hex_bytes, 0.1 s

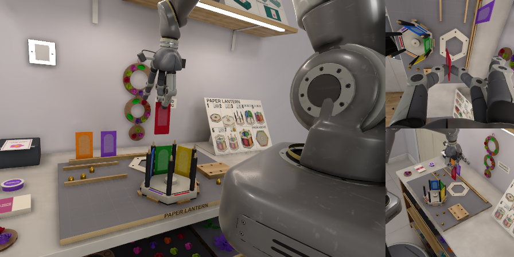R -94 85 774, -4 100 7, -51 -8 86, 0, tips 0 -12 175, 30 103 174, 0 9 177, -30 102 174. Base. Camera 351, 2 21 98, 100 -10 0

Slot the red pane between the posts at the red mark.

81D70A7637EF801801FFF800800800800800800800800800800800800800800800
